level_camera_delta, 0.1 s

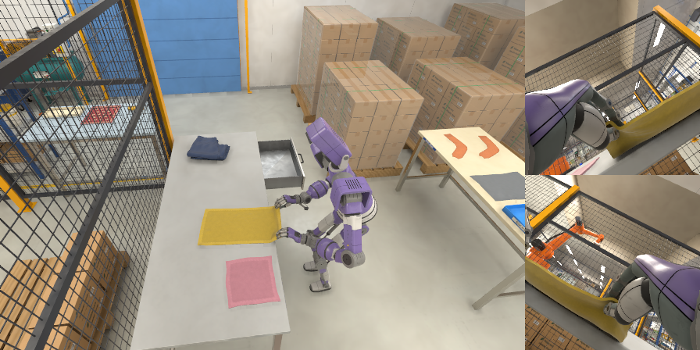R 111 1416 1218, -83 46 -32, -43 -89 -17, 0, tips 16 40 123, 21 56 124, 5 50 125, -13 49 121. L 110 1418 1000, -88 46 14, 46 89 -7, 0, tips 14 -43 122, 26 -51 124, 3 -55 125, -13 -48 122. Base. Camera 2262, 0 68 74, 100 -1 0

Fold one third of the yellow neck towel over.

R494490499503500490500t503528486i499485494m500490495r500500500 L494489499498500490500t505475487i494513493m501511495r500500500
